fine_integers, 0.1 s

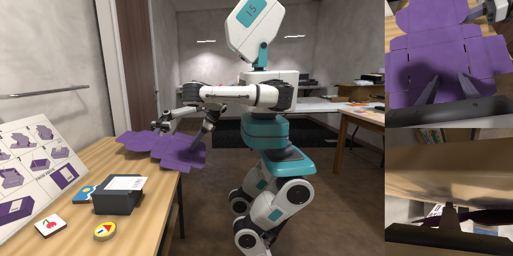R 649 -102 820, 23 89 -39, -97 25 0, 0. L 397 -37 813, 57 0 -82, 0 -100 0, 61. Base. Camera 295 1005 1206, 9 -96 -27, -100 -8 -4
64882,-10222,82004,-12731,16384,8460,0,39734,-3701,81344,29985,-78,9353,6053,0,0,0

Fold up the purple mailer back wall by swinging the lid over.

64824,-10268,81996,-12712,16384,8456,0,39817,-3648,82544,29997,-82,9360,6053,0,-4,-2
